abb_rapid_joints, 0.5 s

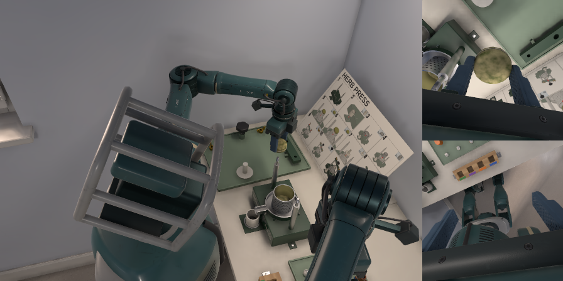R joints 157 31 -112 94 -34 104 -122, 327 -132 512, 0 0 -100, 0 -100 0, 110. L joints 89 86 -86 106 -89 92 -21, 381 452 189, 1 -1 -100, 65 76 1, 51. Torso joints 407. Base. Camera 121 -436 1151, 3 69 -73, 100 -6 -1
T_ROB_R: MoveAbsJ [156.7,30.6,-112.1,93.6,-33.9,103.6,-121.7], vmax, fine, tool0;
T_ROB_R: g_MoveTo 110.0;
T_ROB_L: MoveAbsJ [89.2,86.3,-86.5,106.4,-89.3,91.8,-20.7], vmax, fine, tool0;
T_ROB_L: g_MoveTo 51.2;
Set_torso [407.2];
Set_base [0.0,0.0,0.0];

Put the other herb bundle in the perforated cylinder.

T_ROB_R: MoveAbsJ [156.7,30.6,-112.1,93.5,-33.9,103.7,-121.7], vmax, fine, tool0;
T_ROB_L: MoveAbsJ [99.3,78.4,-85.4,114.2,-82.6,101.3,-13.9], vmax, fine, tool0;
T_ROB_L: g_MoveTo 43.5;
Set_base [-0.2,0.0,0.0];
